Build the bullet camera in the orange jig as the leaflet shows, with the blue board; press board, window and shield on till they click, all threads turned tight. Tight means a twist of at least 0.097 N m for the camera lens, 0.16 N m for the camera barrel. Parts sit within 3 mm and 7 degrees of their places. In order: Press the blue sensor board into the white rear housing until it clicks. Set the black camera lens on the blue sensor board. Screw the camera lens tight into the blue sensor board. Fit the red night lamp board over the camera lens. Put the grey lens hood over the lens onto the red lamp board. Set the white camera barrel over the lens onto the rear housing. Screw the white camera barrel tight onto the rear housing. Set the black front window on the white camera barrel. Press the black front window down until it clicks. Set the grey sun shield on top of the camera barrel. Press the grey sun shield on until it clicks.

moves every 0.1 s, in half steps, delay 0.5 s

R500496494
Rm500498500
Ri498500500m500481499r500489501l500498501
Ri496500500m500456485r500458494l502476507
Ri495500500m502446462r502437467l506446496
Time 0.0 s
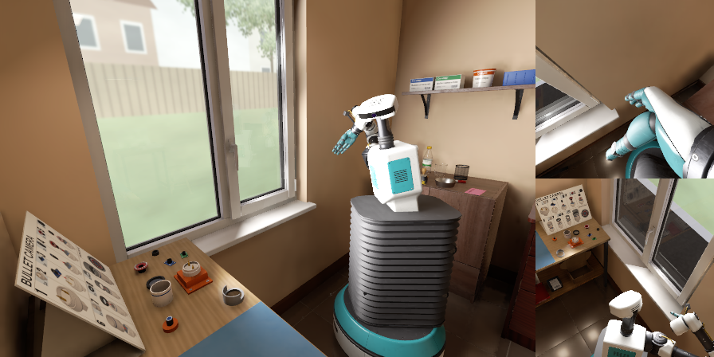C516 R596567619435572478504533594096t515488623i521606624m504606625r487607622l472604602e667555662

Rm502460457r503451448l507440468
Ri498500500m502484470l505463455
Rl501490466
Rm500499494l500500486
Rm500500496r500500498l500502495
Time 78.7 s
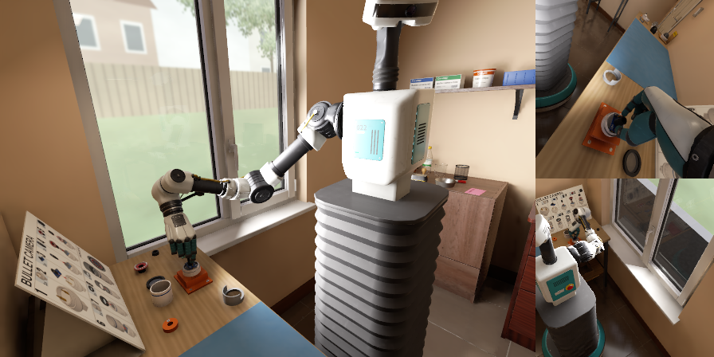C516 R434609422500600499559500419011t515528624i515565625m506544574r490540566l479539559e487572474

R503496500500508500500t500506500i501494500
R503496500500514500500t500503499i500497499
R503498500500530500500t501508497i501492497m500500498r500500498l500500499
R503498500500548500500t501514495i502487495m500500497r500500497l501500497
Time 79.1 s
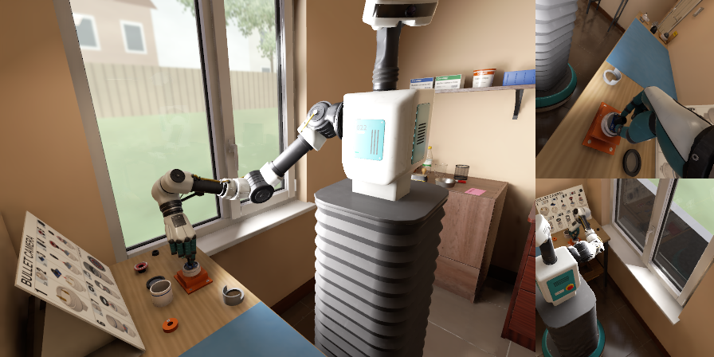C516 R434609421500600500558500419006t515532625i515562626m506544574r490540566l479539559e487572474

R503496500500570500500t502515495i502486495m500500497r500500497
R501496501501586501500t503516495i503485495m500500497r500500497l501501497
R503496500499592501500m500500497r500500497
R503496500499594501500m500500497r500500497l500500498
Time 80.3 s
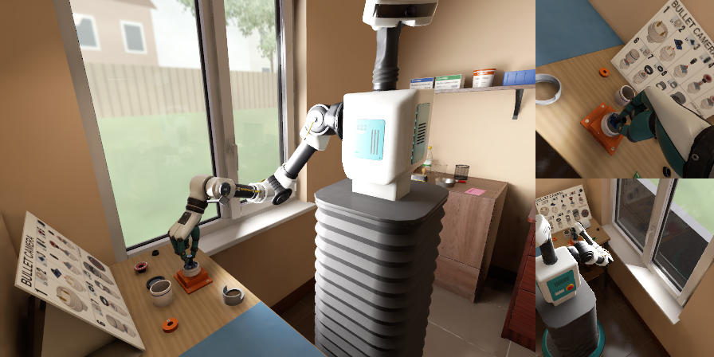C516 R434609422501600499433500426002t514535624i517559626m506544566r490540558l479540553e507584489

R503496500503536500500t505515495i501486495m500501499r500502499l500501499
R503496500503514500500
hold
hold
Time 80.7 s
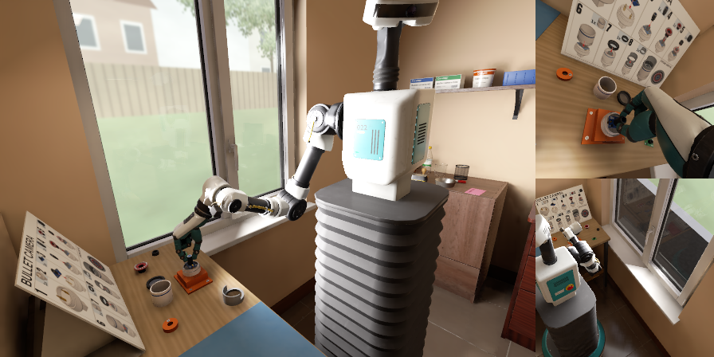C516 R434609422500600499402499481002t514535624i517559626m507544564r490542557l478541551e518592470

R503496500500498500500t506512497i501490497
R503496500500494500500t502504499i500496499
R503496500500486500500t500499500i500501500
R501496499500480500500t500497500i500503500
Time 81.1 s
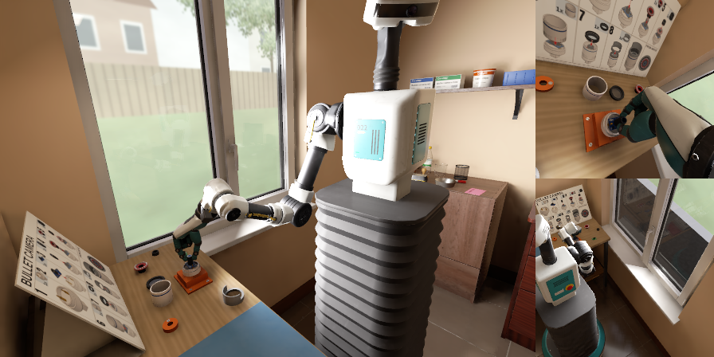C516 R434609422500600500400500497003t513534624i517559626m507545563r490543556l478542550e519592464

R500496500500484500500t500495500i500505500
Rt502495500i499505500m500498504r500498504l500498504
R503498500t502497500i499503500m500499506r500499503l500499503
R504498499m500500506r500498507l501498505
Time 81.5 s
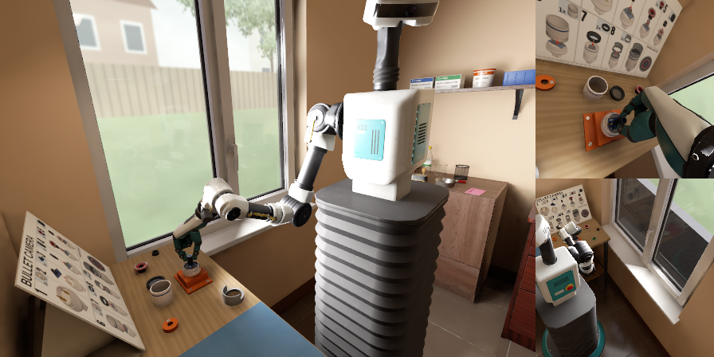C516 R434609422500600500400500492005t513533625i517560626m507545563r490543556l478542550e519592466

Rm500500504r500499504l501499502
Rr500500504l500500502
Rt500501500m500500502r500500502l500500502
Ri499500500m500500502r500500502
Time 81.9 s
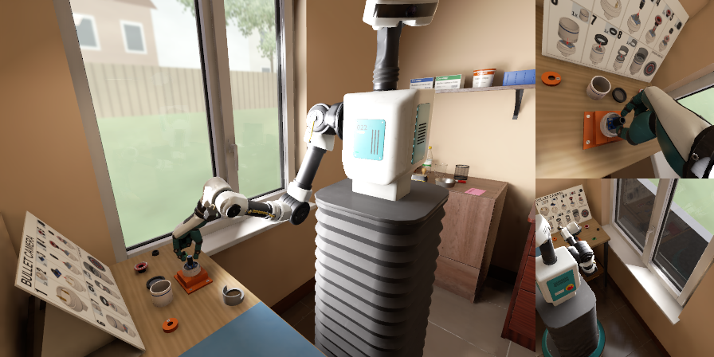C516 R433609422500600500401500485012t514528625i516565626m507544566r490542559l478541553e518592468

Rm500500502r500500502
Rm500500502r500500502l500500502
Rm500500502r500499501
Rt501506500i501493500m499500502l501500502
hold
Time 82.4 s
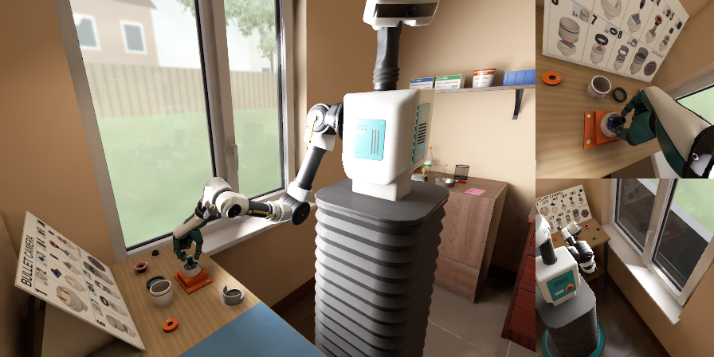C516 R434609422500600500401500485011t515529625i515566626m507544572r490541565l478540557e518592468

R503498497t500506500i501493500m500500501
R503498497500502500500t500501499i500496499
Rt501513496i502485495m500500499r500500499l500500499
R501498499t503526489i505474488m500500497r500500497l500500497
R501496499500502500500t505535483i507466481
R501496499500506500500i507467482m500500497r500500497l501500497
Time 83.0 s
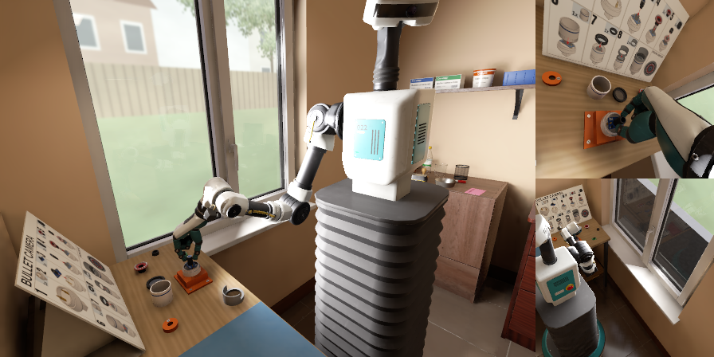C516 R434609422500600500401500485004t515533625i516561626m506544574r490540566l479539560e518592468

R501496499501514501500m500500497r500500497
R501496499501522501500m500500497l501501498
R503496497500530500500m500500497r500500497l500500498
R501498499500532500500
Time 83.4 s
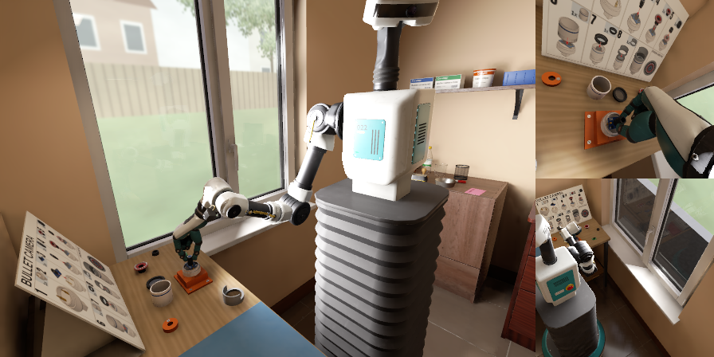C516 R434609422500600500401500487002t515534624i516558626m506544572r490540564l479540558e518592467

R501498499500532500500m500500497r500501497l500500498
R503498500500532500500
R503498500500534500500t509533484m500500497l500501498
R501498499500534500500
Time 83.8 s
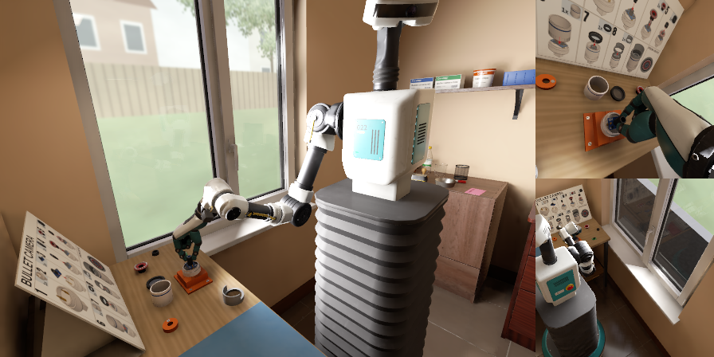C516 R434609422500600500400500502001t513535624i516558625m506544568r490540560l479540555e519592462

R501498499500532500500t511533484m500501498r499501499
R501498499500532500500
R503498500501532499500
R503498500501532499500t515533484m500500499r500501499l500501499
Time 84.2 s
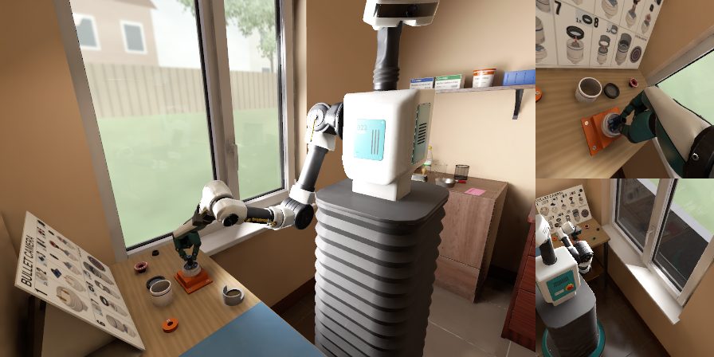C516 R434609421500600500402500522000t511535624i516558625m506544566r490541558l479540553e520592456

R503498500500526500500
R503498500500514500500
Rt517533483i506469483r500501500
hold
